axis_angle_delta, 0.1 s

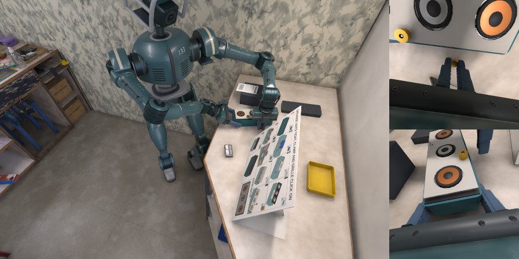R 330 266 17, 35 80 -49, 91 -41 0, 80. L 444 330 32, 0 0 -100, 50 87 0, 12. Base. Camera 987 -227 830, -63 23 -74, 40 91 -6

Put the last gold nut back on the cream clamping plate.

right position: 0.0 0.0 0.0; rotation: 0.88 -0.47 -0.05 0.4; gripper: 7.0
left position: -0.1 0.1 2.6; rotation: 0.00 0.00 1.00 23.5; gripper: 0.9
base: 0.0 0.0 0.0
